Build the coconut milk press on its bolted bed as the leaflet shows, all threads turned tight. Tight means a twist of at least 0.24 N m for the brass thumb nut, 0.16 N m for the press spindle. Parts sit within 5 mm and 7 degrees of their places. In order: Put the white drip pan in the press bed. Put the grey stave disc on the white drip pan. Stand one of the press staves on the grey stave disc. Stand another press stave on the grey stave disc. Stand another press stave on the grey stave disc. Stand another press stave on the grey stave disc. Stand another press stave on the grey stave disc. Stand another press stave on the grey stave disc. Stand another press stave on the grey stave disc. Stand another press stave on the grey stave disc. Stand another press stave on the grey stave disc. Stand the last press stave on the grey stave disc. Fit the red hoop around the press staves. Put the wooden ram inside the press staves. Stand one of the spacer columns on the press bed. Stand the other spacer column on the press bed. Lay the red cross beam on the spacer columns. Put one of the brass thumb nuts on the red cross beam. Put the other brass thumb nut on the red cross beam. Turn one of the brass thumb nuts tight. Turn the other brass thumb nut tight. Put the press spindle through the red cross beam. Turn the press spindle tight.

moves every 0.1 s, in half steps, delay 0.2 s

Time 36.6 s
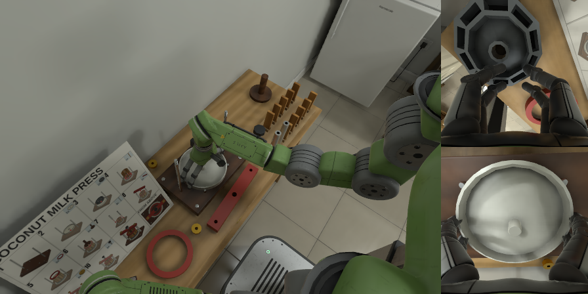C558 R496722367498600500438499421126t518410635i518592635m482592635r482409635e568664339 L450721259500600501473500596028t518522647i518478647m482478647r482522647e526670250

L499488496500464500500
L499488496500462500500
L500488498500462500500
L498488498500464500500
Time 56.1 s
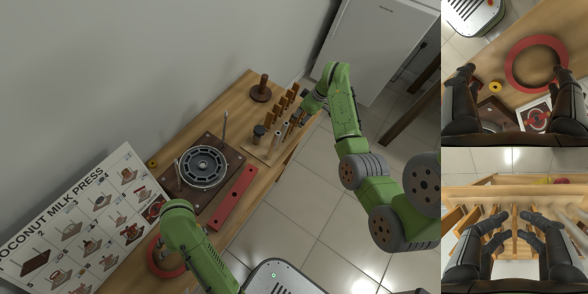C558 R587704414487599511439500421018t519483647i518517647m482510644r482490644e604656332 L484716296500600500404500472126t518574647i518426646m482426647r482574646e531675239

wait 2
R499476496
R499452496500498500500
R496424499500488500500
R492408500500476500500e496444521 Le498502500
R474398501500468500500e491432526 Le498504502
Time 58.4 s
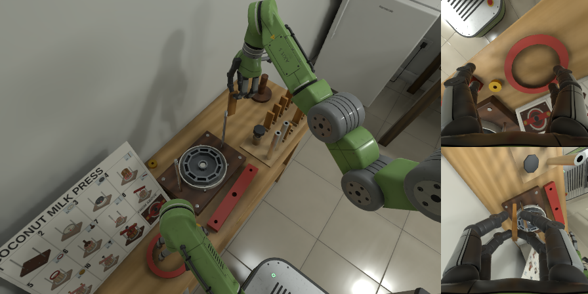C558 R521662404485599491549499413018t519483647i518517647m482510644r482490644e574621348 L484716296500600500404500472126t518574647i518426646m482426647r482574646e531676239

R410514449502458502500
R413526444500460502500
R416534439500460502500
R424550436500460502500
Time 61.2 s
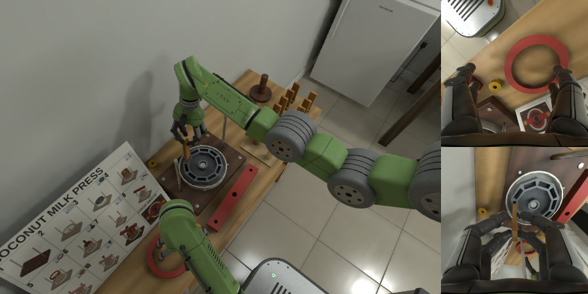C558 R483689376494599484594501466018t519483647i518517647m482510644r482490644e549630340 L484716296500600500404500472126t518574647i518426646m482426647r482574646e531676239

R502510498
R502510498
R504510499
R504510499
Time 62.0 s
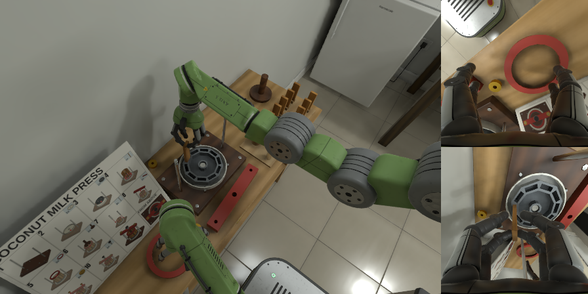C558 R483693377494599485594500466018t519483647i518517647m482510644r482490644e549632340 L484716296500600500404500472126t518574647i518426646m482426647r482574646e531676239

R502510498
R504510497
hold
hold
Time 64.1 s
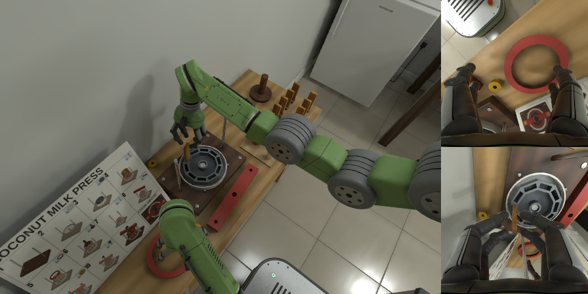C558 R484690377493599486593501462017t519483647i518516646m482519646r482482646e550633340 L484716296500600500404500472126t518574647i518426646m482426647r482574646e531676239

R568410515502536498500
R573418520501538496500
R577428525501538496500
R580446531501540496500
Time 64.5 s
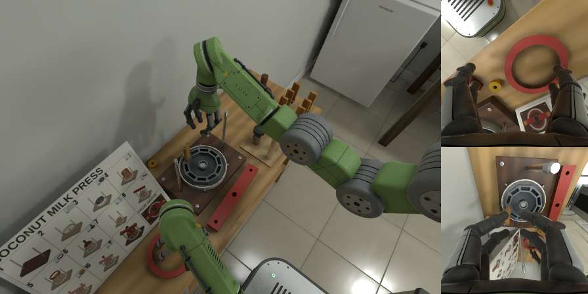C558 R496672380490599490581502441018t519483647i518517646m482517646r482483646e558630338 L484716296500600500404500472126t518574647i518426646m482426647r482574646e531676239

R585460536501540496500
R588478541501540494500
R588494541501538494500
R586508542501538494500
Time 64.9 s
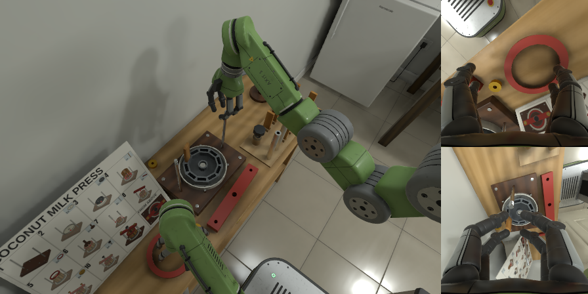C558 R512661387490599494561502421018t519483647i518517646m482517646r482483646e568626338 L484716296500600500404500472126t518574647i518426646m482426647r482574646e531676239

R586514540501540496500
R583520538501540496500
R581526537501540496500
R578530535499538496500e532522506
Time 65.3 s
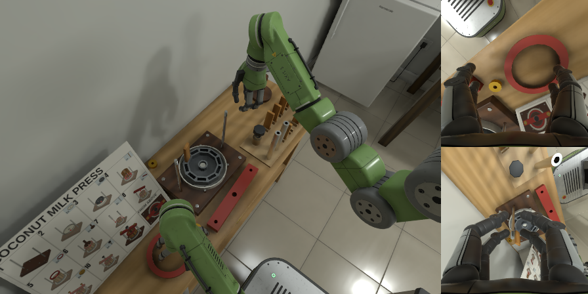C558 R530663396491600497537501407018t519483647i518517646m482517646r482483646e577628339 L484716296500600500404500472126t518574647i518426646m482426647r482574646e531676239

R580532533499538496500e532520506
R580534533501540496500e531518504
R580536533501540496500e529520504
R580536533501538496500
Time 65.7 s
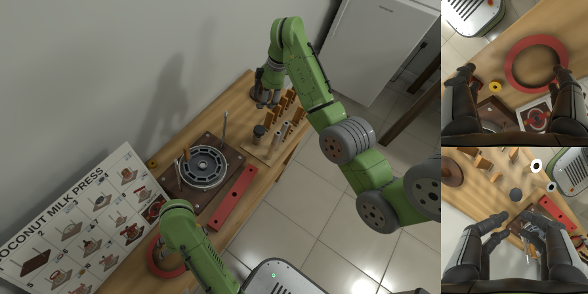C558 R546670404493600499509500400018t519483647i518517646m482517646r482483646e584633340 L484716296500600500404500472126t518574647i518426646m482426647r482574646e531676239

R582538530499538496500
R584542532499540496500
R584544532499540496500
R586548534501538496500
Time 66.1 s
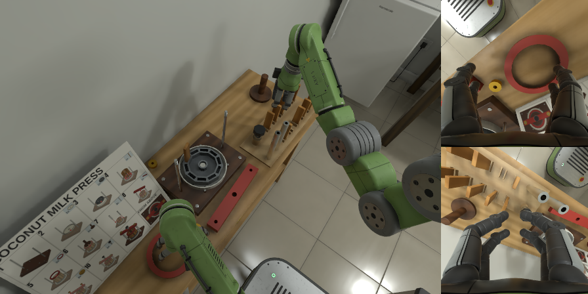C558 R563678412495600501481500402018t519483647i518517646m482517646r482483646e591637342 L484716296500600500404500472126t518574647i518426646m482426647r482574646e531676239

R590550533501538496500
R592552532499538496500
R588552531499534496500
R570552525499528496500
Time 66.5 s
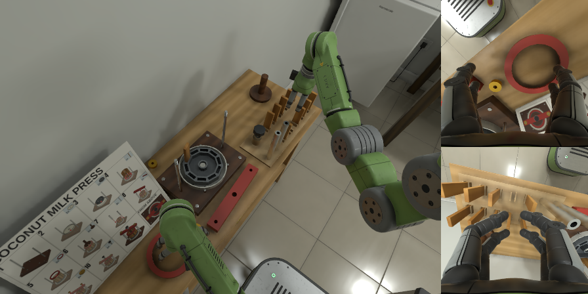C558 R581689419498600501454500411018t519483647i518517646m482517646r482483646e597644345 L484716296500600500404500472126t518574647i518426646m482426647r482574646e531676239

R552548516502520498500
R528538509502512498500
R508532500
R500516498502500500500
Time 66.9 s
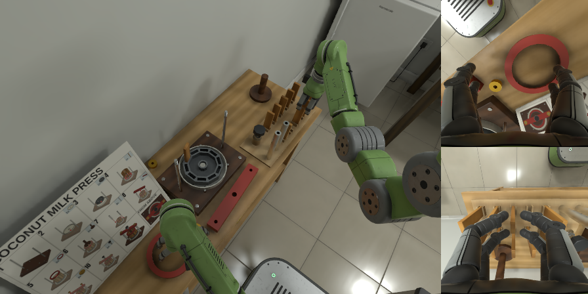C558 R595700425500600500439500421018t519483647i518517646m482517646r482483646e602649349 L484716296500600500404500472126t518574647i518426646m482426647r482574646e531676239

hold
hold
hold
hold
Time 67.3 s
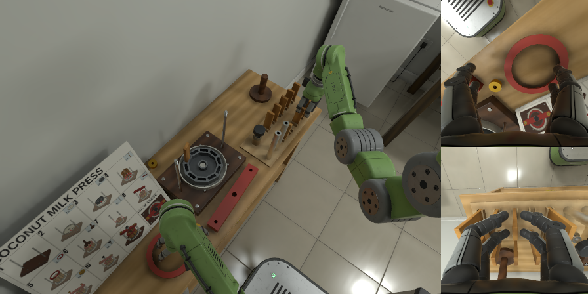C558 R595703425500600500438500421018t519483647i518517646m482517646r482483646e602652349 L484716296500600500404500472126t518574647i518426646m482426647r482574646e531676239

R499498496
R497498496
hold
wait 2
Rm500484494r500516494
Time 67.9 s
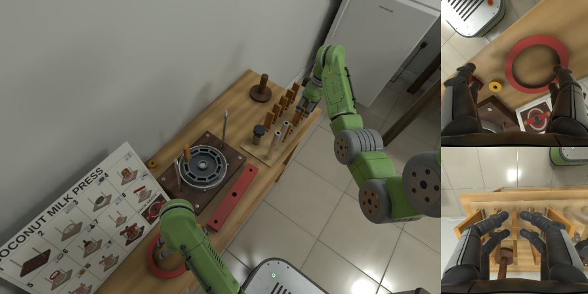C558 R595703425500600500438500421018t519483647i518517646m482517646r482483646e602652349 L484716296500600500404500472126t518574647i518426646m482426647r482574646e531676239

Rm500483493r500517493
Rm500484493r500516493
Rm500484492r500516492
hold
hold
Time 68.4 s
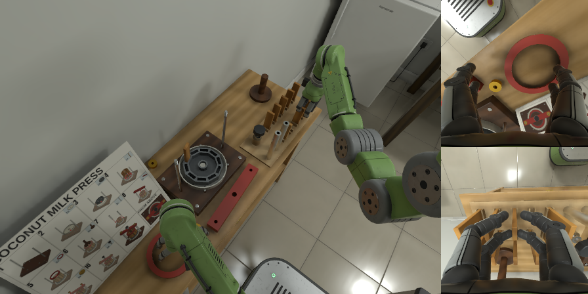C558 R595703425500600500438500421018t519483647i518517646m482511644r482490644e602652349 L484716296500600500404500472126t518574647i518426646m482426647r482574646e531676239

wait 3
R501476496
R499454494500498500500
R489434484500492500500
R474428471500486500500
R454418464500478500500
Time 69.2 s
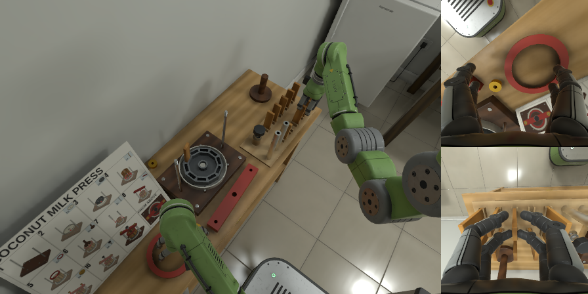C558 R595698425500600500439500421018t519483647i518517646m482511644r482490644e602650349 L484716296500600500404500472126t518574647i518426646m482426647r482574646e531676239

R438414464498472500500
R422418469498470500500e469432490 Le498502502
R413426475498468500500e464430493 Le498504502
R404438481498466498500
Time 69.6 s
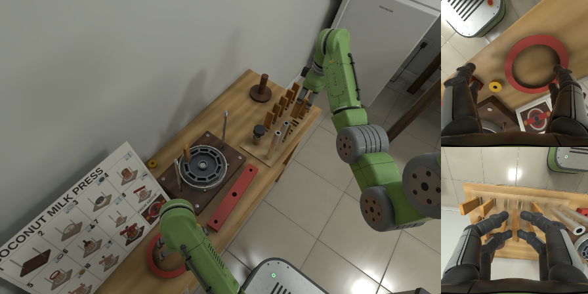C558 R587683419500600501450501413018t519483647i518517646m482511644r482490644e599642345 L484716296500600500404500472126t518574647i518426646m482426647r482574646e531676239

R399446486500466500500
R394456489500466500500
R390462492500464500500
R388470492500462502500
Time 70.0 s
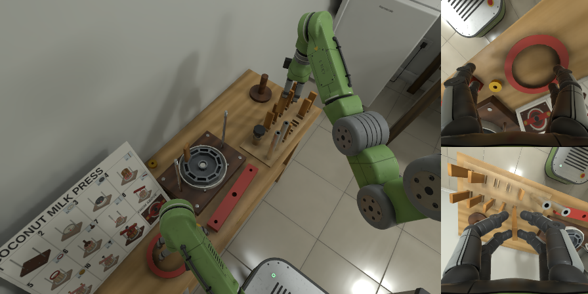C558 R567670415501600500472500404018t519483647i518517646m482510644r482490644e591630345 L484716296500600500404500472126t518574647i518426646m482426647r482574646e531677239

R386480490500462502500
R386488490500464502500
R385494488500464502500
R387500484500464502500
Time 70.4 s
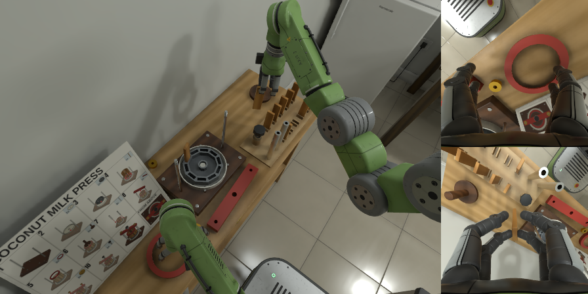C558 R544664413501600500498500400018t519483647i518517646m482510644r482490644e580623348 L484716296500600500404500472126t518574647i518426646m482426647r482574646e531677239

R387506478500464502500
R390512469503466504500
R394518460503468504500
R404526448502468502500
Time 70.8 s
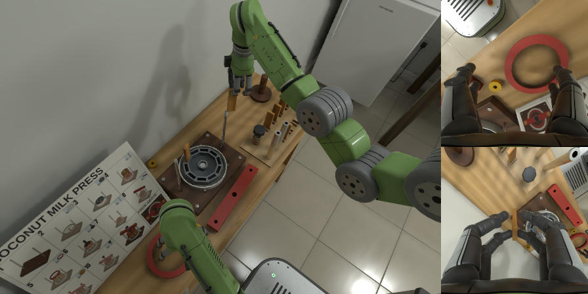C558 R520664410502600499524499403018t519483647i518517646m482511644r482490644e566619351 L484716296500600500404500472126t518574647i518426646m482426647r482574646e531677239

R412532436500470502500
R427540423501472504500
R442546416501476504500
R463558418500484502500
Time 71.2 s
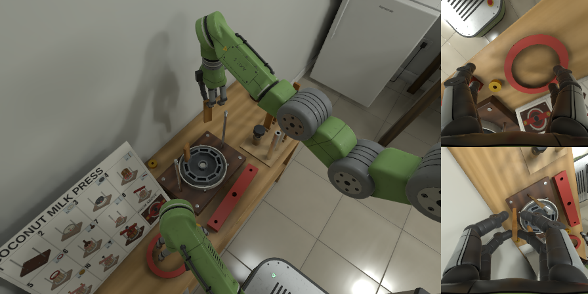C558 R500669400502600500546499411018t519483647i518517646m482511644r482490644e554620348 L484716296500600500404500472126t518574647i518426646m482426647r482574646e531677239

R479562429
R493560455
R500546480
R503526495 Le502492498
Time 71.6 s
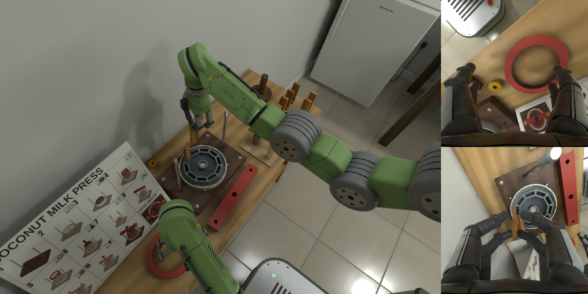C558 R491681384501600500556500417018t519483647i518517646m482511644r482490644e552630339 L484716296500600500404500472126t518574647i518426646m482426647r482574646e531677239

hold
R502500500
hold
hold
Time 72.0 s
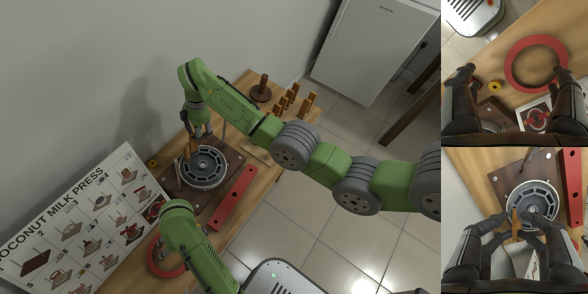C558 R490687382500600500556500417018t519483647i518517646m482511644r482490644e553635337 L484716296500600500404500472126t518574647i518426646m482426647r482574646e531676239

hold
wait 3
R504498499
hold
hold
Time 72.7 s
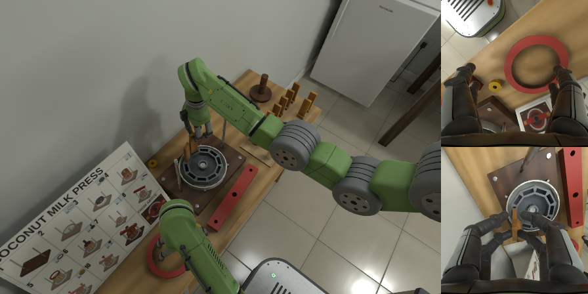C558 R490687382500600500556500417018t519483647i518517646m482511644r482490644e553635337 L484716296500600500404500472126t518574647i518426646m482426647r482574646e531676239

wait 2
R502500500
R502502500
R502506500
R502510500
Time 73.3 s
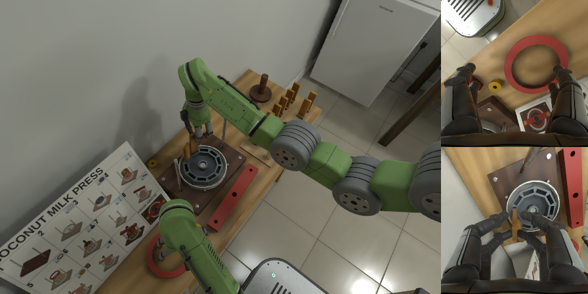C558 R491688382500600500556500417018t519483647i518517646m482511644r482490644e553635337 L484716296500600500404500472126t518574647i518426646m482426647r482574646e531676239

R502510498
R504510497
R504510497
R502510500
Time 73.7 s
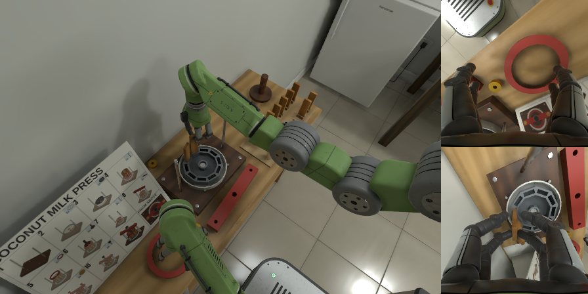C558 R490690382500600500556500417018t519483647i518517646m482511644r482490644e553636337 L484716296500600500404500472126t518574647i518426646m482426647r482574646e531676239

R502510500
R502510498
R502510498
R502510498
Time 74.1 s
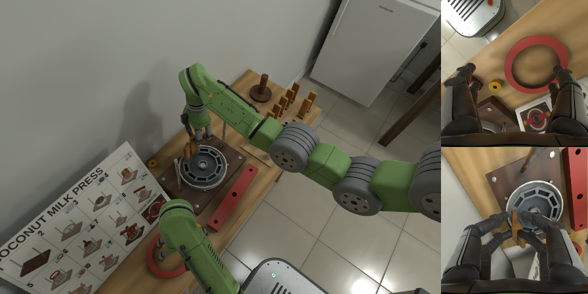C558 R491692382500600500556500417018t519483647i518517646m482511644r482490644e553637337 L484716296500600500404500472126t518574647i518426646m482426647r482574646e531676239

R502510498
R504510497
hold
R502500500
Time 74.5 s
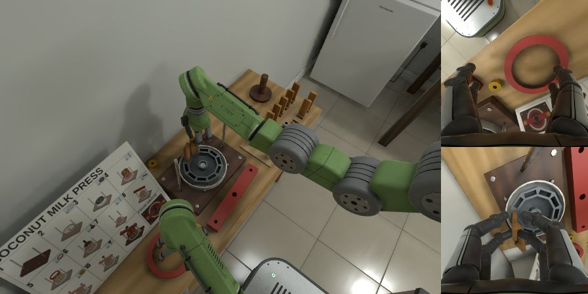C558 R491695382500600500556500417018t519483647i518517646m482511644r482490644e553639337 L484716296500600500404500472126t518574647i518426646m482426647r482574646e531676239

hold
hold
Rm500504499r500496499
Rm500507498r500493498
Rm500508498r500492498
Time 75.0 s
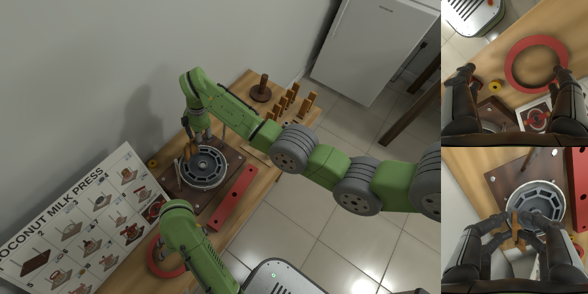C558 R491695382500600500556500417018t519483647i518517646m482510644r482490644e553639337 L484716296500600500404500472126t518574647i518426646m482426647r482574646e531676239

Rm500509499r500491499
R502498498m500506503r500493503
Rm500501503r500498503
Rm500498503r500502503
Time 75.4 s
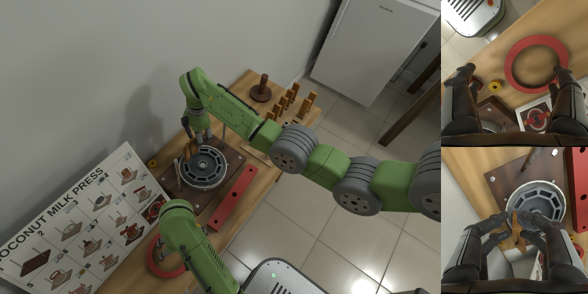C558 R491695382500600500556500417018t519483647i518517646m482518642r482482642e553639337 L484716296500600500404500472126t518574647i518426646m482426647r482574646e531676239

Rm500498502r500502502
Rr500501502
Rm500500501
hold
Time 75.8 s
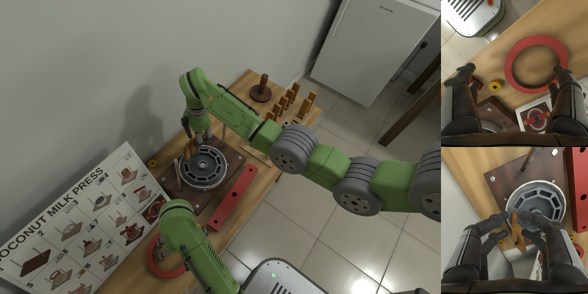C558 R491695382500600500556500417018t519483647i518517646m482520646r482480645e553639337 L484716296500600500404500472126t518574647i518426646m482426647r482574646e531676239

hold
R504476497500502500500i500499500r500501500
R504450499500504500500m500497500r500503500
R511420502500510500500
R519402504500518500500
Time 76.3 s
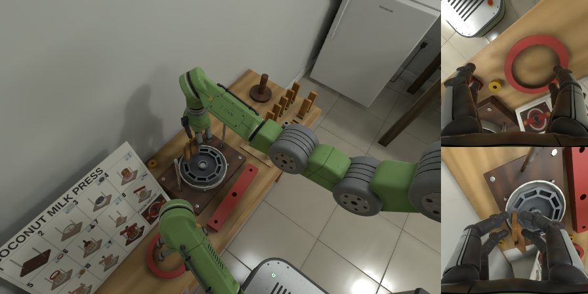C558 R491694382500600500555500417018t519483647i518517646m482520646r482480647e553638337 L484716296500600500404500472126t518574647i518426646m482426647r482574646e531676239

R537396511500522500500
R553402518500524498500
R573416526500526498500
R588434531500528498500
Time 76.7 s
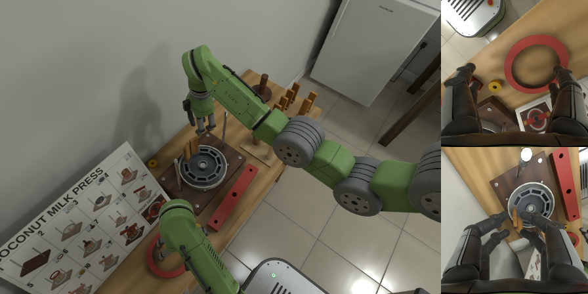C558 R494676384499600501546501411018t519483647i518517646m482517646r482483647e555630338 L484716296500600500404500472126t518574647i518426646m482426647r482574646e531676239

R599456537498528498500
R606474540498528498500
R611494543500530498500
R611506543500530498500
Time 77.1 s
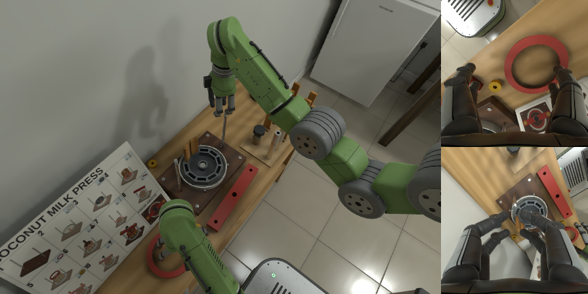C558 R511662390499600501528501404017t519483647i518517646m482517646r482483647e564624339 L484716296500600500404500472126t518574647i518426646m482426647r482574646e531676239

R609516543500532498500
R607522544500532498500e549514511
R604530542500532498500e545518511
R602534543500530498500
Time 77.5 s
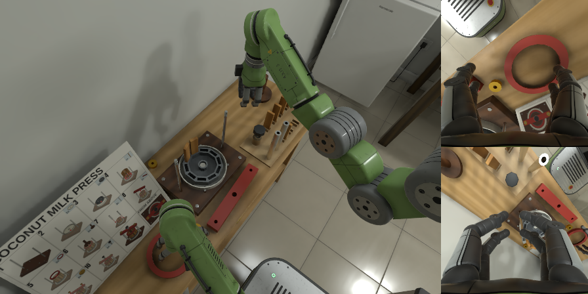C558 R536663401499600501504501400017t519483647i518517646m482517646r482483647e579626341 L484716296500600500404500472126t518574647i518426646m482426647r482574646e531676239

R600538543500530498500
R599538545500530498500e538522517
R597542544500530500500e538520517
R596544542500530500500
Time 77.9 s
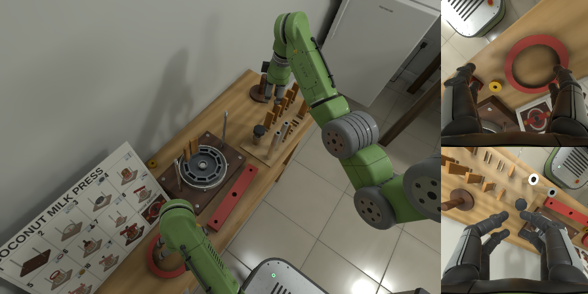C558 R554669409500600500485500401017t519483647i518517646m482517646r482483647e586630343 L484716296500600500404500472126t518574647i518426646m482426647r482574646e531676239

R594546542502530500500
R593546545502528498500
R593550545502526498500
R591550545502526500500
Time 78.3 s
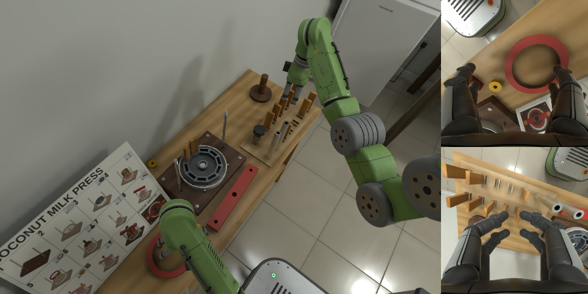C558 R574679419499600499464499407017t519483647i518517646m482517646r482483647e594635347 L484716296500600500404500472126t518574647i518426646m482426647r482574646e531676239

R589554545502526500500
R584556542502522500500
R566552534504518499500
R547548523504514499500
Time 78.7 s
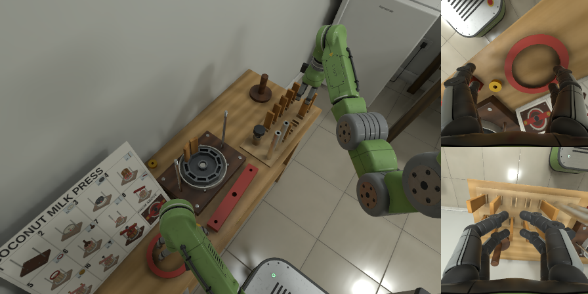C558 R593690429500600499447499415017t519483647i518517646m482517646r482483647e601641354 L484716296500600500404500472126t518574647i518426646m482426647r482574646e531676239

R525540511
R507530503
R498516498
hold
